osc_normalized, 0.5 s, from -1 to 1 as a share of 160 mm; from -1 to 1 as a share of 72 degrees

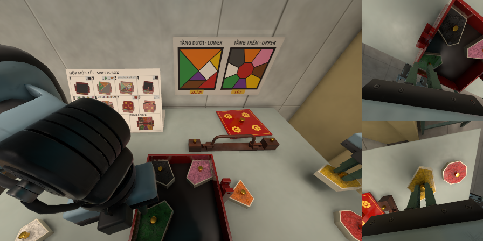R 381 -479 99, 1 0 -100, -100 -8 -1, 13. L 283 94 149, -3 -1 -100, 28 -96 0, 23. Base. Head 0 41. Camera 219 0 451, 75 0 -66, 0 -100 0

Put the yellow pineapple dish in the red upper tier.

[-0.108, 0.464, 0.484, -0.002, 0.004, 0.503, 1.00, 0.089, 0.763, 0.131, -0.023, 0.073, 0.014, 0.54, 0.000, 0.000, 0.000, 0.000, 0.000]
